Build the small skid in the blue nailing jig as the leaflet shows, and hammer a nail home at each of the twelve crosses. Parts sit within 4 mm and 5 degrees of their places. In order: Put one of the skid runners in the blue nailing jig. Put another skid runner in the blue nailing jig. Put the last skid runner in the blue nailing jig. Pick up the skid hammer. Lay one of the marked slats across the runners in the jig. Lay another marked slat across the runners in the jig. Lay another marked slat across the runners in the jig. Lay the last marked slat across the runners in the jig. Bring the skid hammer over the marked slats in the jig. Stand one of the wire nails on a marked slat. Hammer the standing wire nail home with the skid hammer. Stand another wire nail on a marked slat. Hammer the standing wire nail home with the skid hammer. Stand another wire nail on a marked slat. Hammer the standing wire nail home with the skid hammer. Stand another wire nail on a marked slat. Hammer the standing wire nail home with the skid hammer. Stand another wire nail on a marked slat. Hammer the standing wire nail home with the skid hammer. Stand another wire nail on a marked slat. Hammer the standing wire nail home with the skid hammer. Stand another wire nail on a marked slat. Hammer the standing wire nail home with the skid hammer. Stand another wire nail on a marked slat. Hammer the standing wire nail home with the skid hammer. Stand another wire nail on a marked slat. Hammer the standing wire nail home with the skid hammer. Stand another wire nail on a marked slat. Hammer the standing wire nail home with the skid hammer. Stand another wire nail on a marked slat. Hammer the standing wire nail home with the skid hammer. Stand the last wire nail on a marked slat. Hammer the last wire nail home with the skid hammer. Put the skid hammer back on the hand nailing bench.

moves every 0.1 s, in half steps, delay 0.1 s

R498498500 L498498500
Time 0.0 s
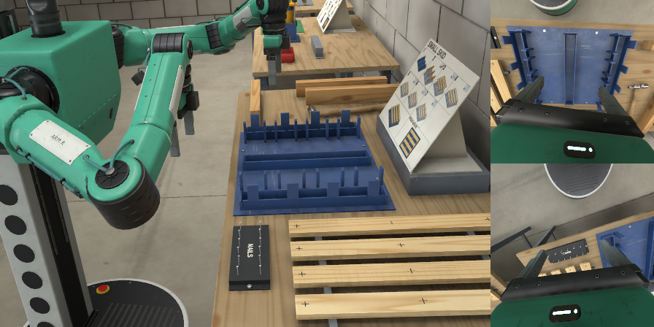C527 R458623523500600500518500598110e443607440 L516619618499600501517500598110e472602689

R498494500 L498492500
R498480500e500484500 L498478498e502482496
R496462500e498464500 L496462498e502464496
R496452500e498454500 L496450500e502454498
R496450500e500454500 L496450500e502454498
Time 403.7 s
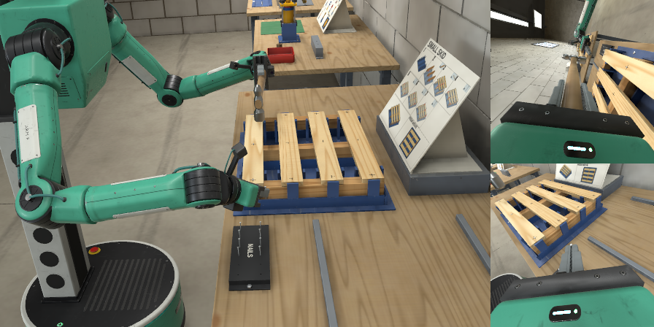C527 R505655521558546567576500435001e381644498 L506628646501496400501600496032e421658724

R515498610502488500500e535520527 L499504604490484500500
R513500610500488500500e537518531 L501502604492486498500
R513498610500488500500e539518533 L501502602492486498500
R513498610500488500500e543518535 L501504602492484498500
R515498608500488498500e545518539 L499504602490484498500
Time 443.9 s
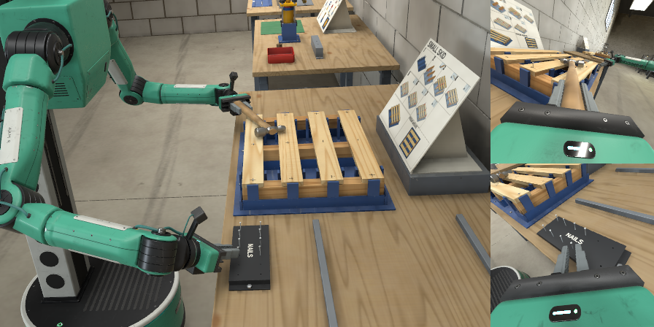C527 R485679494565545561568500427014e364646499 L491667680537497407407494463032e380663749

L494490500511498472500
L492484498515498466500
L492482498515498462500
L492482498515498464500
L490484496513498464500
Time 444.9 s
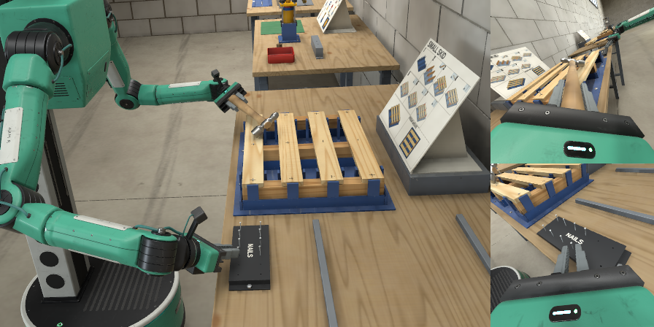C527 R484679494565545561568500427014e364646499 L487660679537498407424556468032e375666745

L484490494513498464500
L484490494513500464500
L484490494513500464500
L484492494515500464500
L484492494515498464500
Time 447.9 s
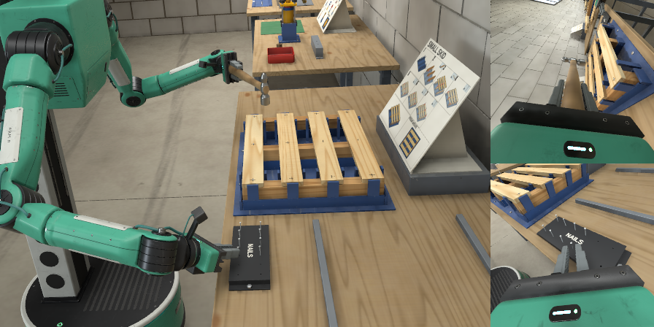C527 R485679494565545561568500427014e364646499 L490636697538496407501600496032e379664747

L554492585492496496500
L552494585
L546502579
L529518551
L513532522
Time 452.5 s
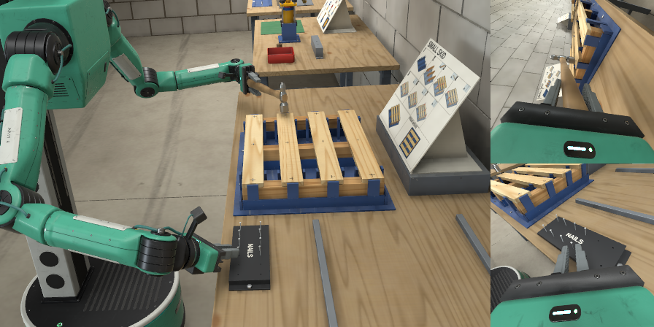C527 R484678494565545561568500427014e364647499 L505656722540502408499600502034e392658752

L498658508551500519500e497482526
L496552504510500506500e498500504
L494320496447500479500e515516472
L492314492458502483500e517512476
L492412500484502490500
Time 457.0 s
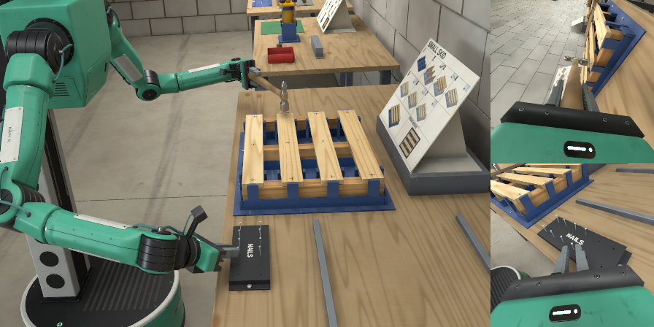C527 R485679494565545561568500427014e364646499 L506646720539490409503599490034e394659749

L496550506514500506500e496496508
L496342498456500483500e511510478
L498466496502500502500e502498502
L496658508557500520500e495484526
L494552506516500508500e496498506
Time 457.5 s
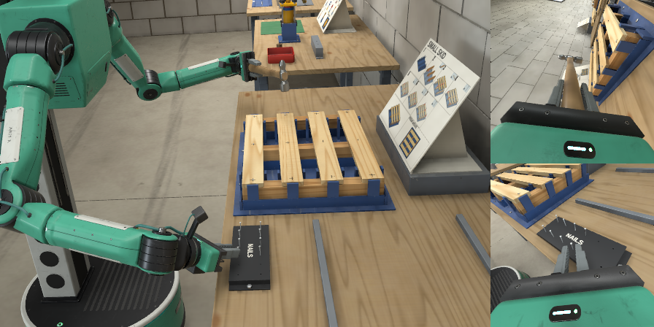C527 R485679494565545561568500427014e364646499 L506646720539495408503600496033e394658751

L496344500458500485500e509510480
L498468498500500500500e502496506
L496658506553500519500e495482528
L494554504512500508500e496496508
L496320498447500479500e513514472
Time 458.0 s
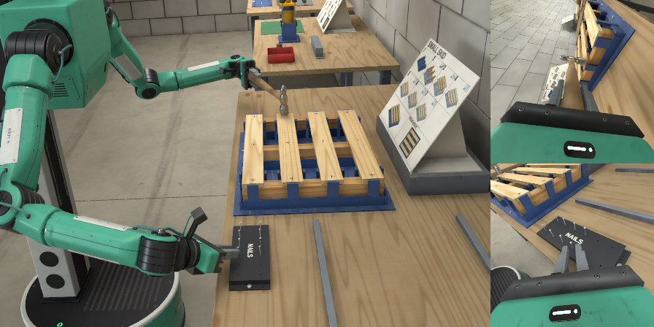C527 R484679494565545561568500427014e364646499 L506659720539510409497600510043e393658752

L494312494453502481500
L492410498480502491500
hold
hold
L498496502494500496500
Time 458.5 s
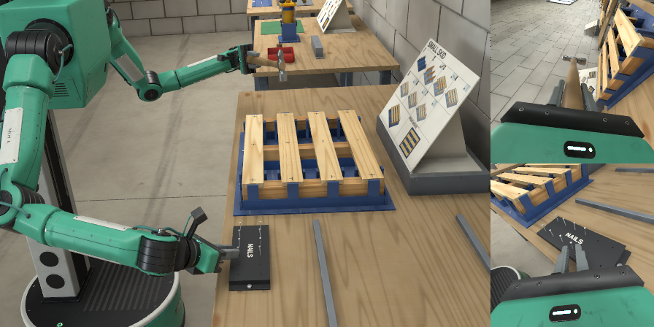C527 R484679494565545561568500427014e364646499 L505633719539483409506599484032e395659749

L498494500492500496500
L498494502
L500496504492500496500
L504580504516498508500
L504730508563498524500
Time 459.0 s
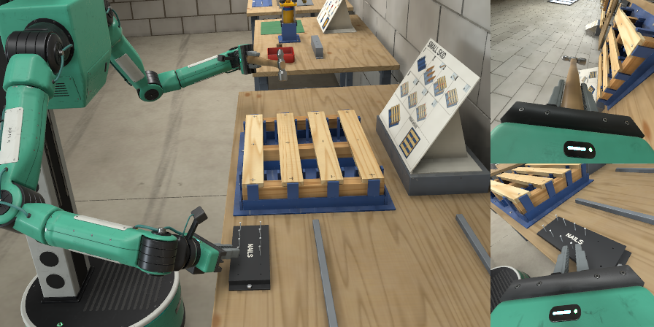C527 R485679494565545561568500427014e364646499 L505633720538482409507598483032e395659748

L498670508547500519500
L494404500468500487500e506506488
L498374494466500487500e504504494
L496592502534500513500e497484526
L496636506540500517500e493488520
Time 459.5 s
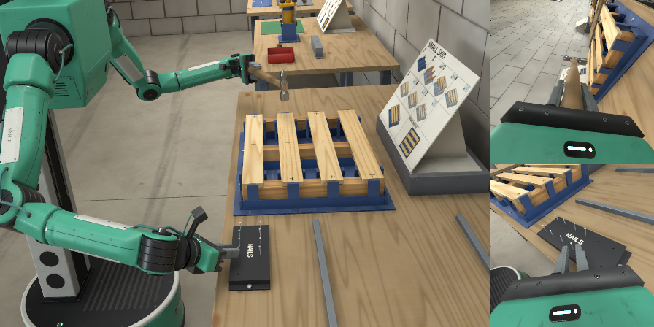C527 R485679494565545561568500427014e364646499 L506644720539491409504600492032e394659750

L496404502470500489500e508510482
L498376496468500487500e508508486
L496592502534500513500e497486522
L494638506540500517500e493488520
L496404502472500489500e510508484
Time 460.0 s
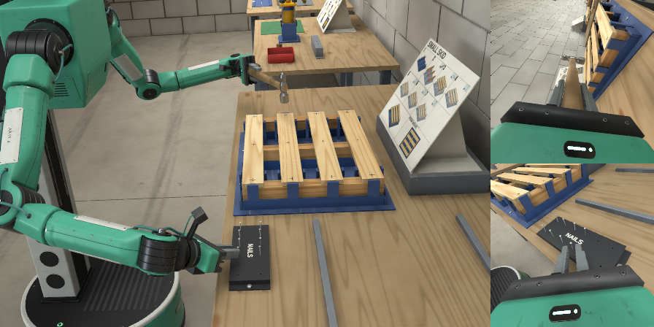C527 R485679494565545561568500427014e364646499 L506656720540504408499600504033e393658752

L496290492443500478500e519516469
L494358496466502485500e516506482
L492458500e510504490
L496498504496500498500e504502494
Le504502494
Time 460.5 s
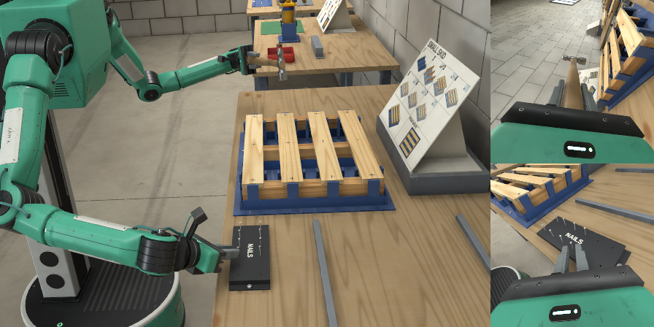C527 R484679494565545561568500427014e364646499 L505633719538481410507598482032e395660748

Le506502494
Le506504492
Le506504490
L500494500
L502494502
L504578504518500508500
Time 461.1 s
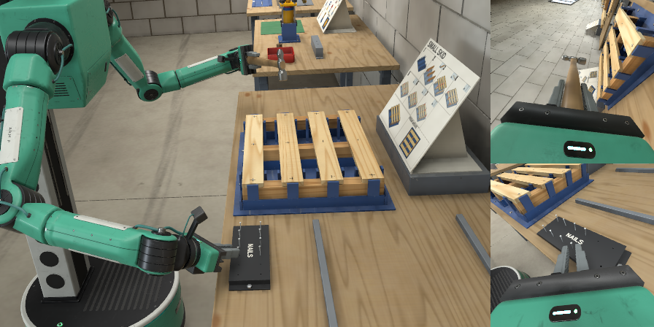C527 R485679494565545561568500427014e364646499 L505634720539481410507598483032e395659748

L504728506563500524500
L498672508545500519500
L496404500468500489500
L496372494466498487500
L496590502534500511500
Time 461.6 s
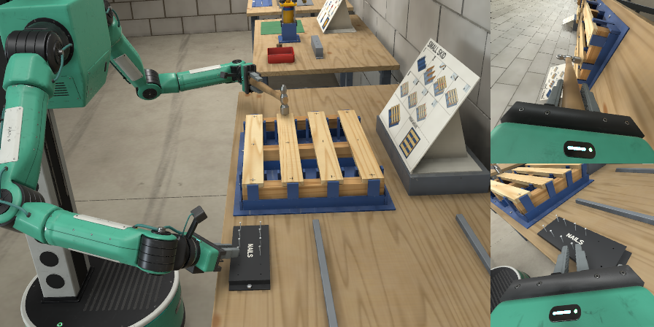C527 R485678494565545561568500427014e364646499 L506651721539495408501600495035e395659749

L494636506540500517500
L496404502472500489500e506502496
L498374496468500487500e504502498
L496592504534500513500e495484528
L492638508540500517500e493488522
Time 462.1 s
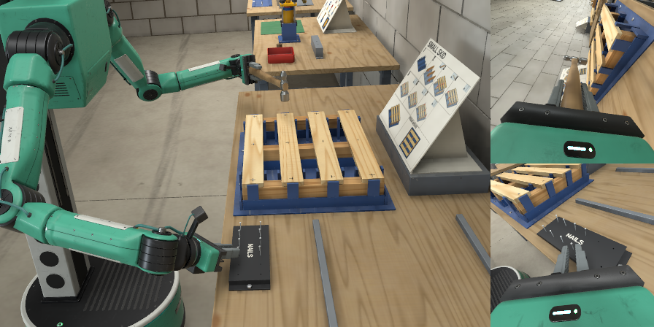C527 R485679494565545561568500427014e364646499 L506644720539490409504600491032e394659750

L494406504472500489500e508508484
L496292496443500480500e517514472
L494358498466502485500e516504486
L492458502e508502492
Le504502496
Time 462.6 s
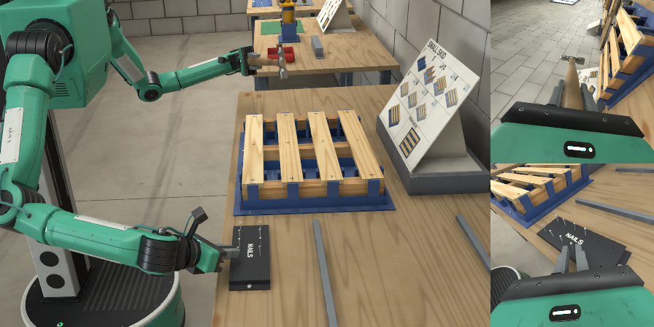C527 R485679494565545561568500427014e364646499 L506633720539479410508598481032e395660748

Le504502494
L498496500496500498500e506502492
Le506504492
Le506504490
L500494500e508504490
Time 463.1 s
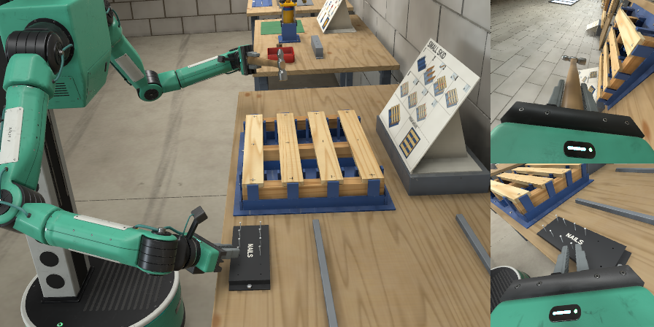C527 R485679494565545561568500427014e364646499 L505634720538481410507598483032e395659749

L502578502518498508500e498496508
L504730506563498524500e487486530
L496672508547500519500e491490522
L494400502468500487500e507510480
L496370498466500487500e508508484
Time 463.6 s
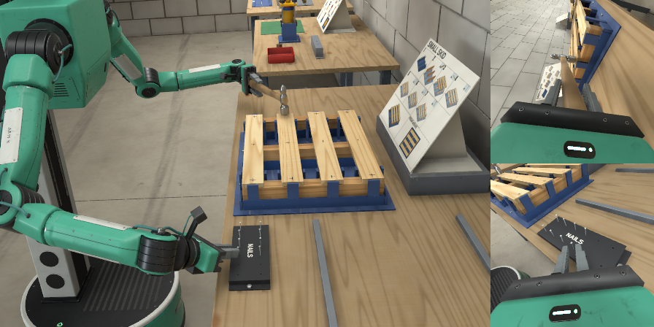C527 R484678494565545561568500427014e364647499 L506661721539508408498600507043e393658752

L496590504532500511500e499488520
L494638508538500515500e492490518
L496406504470500489500e508508484
L498374496466500489500e508508486
L496592502534500513500e497488522
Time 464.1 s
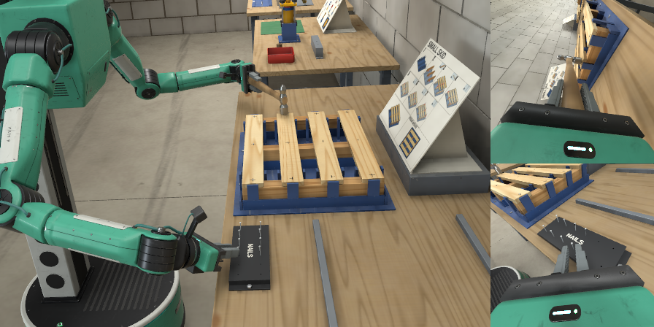C527 R484678494565545561568500427014e364646499 L506651721540495408502600495036e394659750

L494638506540500517500e493488520
L496404504472500489500e510508484
L498376496470500489500e508506488
L496594502536500513500e497486524
L494640506540500517500e493488522
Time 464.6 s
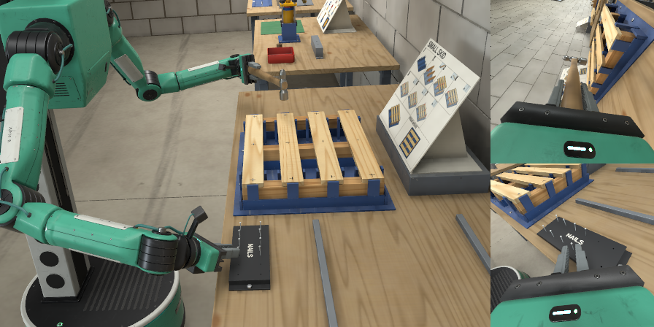C527 R485679494565545561568500427014e364646499 L506644721540490409504599491032e394659750

L496406504472500489500e510508486
L496294494445502477500e519514469
L494360496468502485500e516504484
L494462500494500498500e506502492
hold
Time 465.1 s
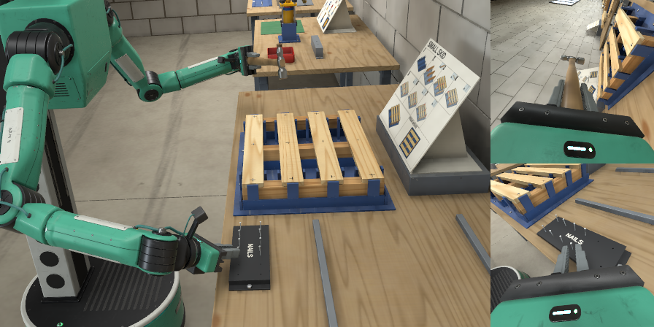C527 R485679494565545561568500427014e364646499 L505633721538480410508598481032e395660748

L498496504496500498500
L498496502492500496500
L498496500492500496500
L496496500492500496500
L496494500
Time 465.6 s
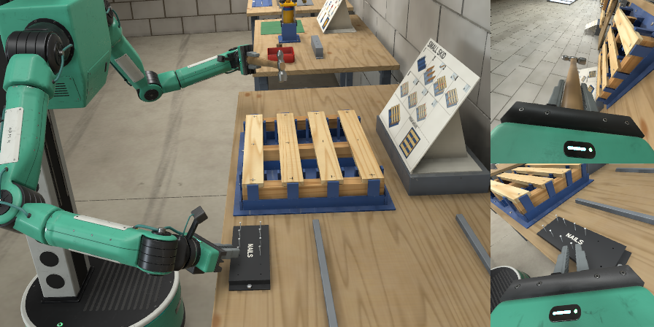C527 R485679494565545561568500427014e364646499 L505634721539482409507598484032e395660748

hold
L500494502
L502494504
L504578504518500508500
L502730506561498524500
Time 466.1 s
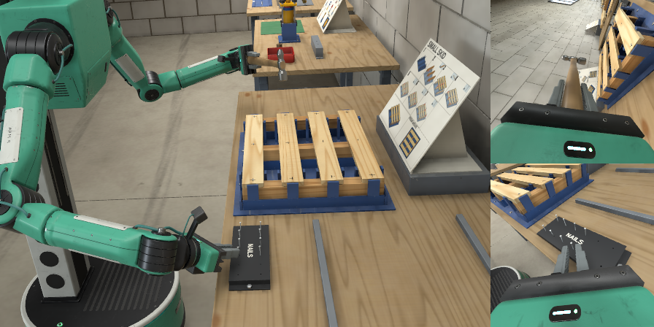C527 R485679494565545561568500427014e364646499 L506635721539483409507599485032e395660748

L496672508545498519500
L496404500468500487500e506504490
L498370494468500487500e506500498
L496590500534500513500e495486526
L492638506538500517500e493490520
